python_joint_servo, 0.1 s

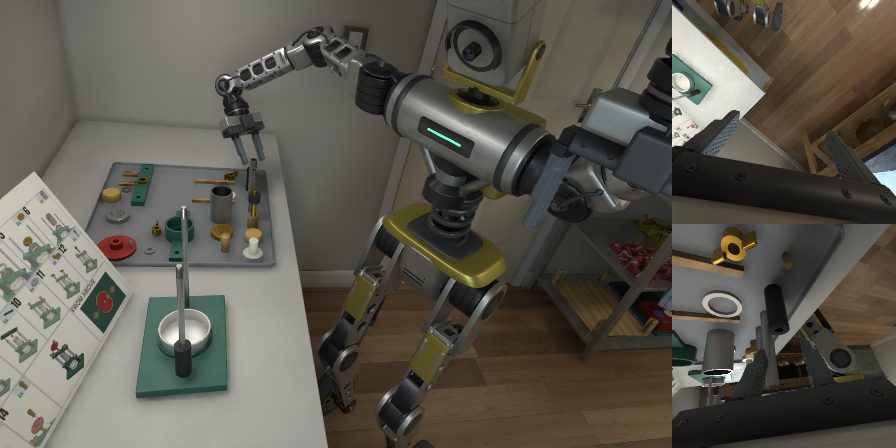R joints 86 111 -123 71 -45 88 38, 122 -550 109, 3 67 -74, -100 4 0, 44. L joints -22 140 40 71 133 -109 16, 415 342 535, 0 0 -100, 0 100 0, 110. Torso joints 452. Base. Camera 813 385 739, -62 -53 -57, -72 67 17
right.servo_j([1.497, 1.938, -2.146, 1.246, -0.786, 1.532, 0.658])
right.gripper.move(0.044)
left.servo_j([-0.384, 2.447, 0.701, 1.245, 2.318, -1.894, 0.284])
left.gripper.move(0.110)
torso.move(0.452)
base.move(0.000, 0.000, 0.000)

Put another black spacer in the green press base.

right.servo_j([1.529, 1.933, -2.180, 1.237, -0.795, 1.523, 0.655])
left.servo_j([-0.384, 2.442, 0.700, 1.254, 2.315, -1.890, 0.287])
torso.move(0.454)
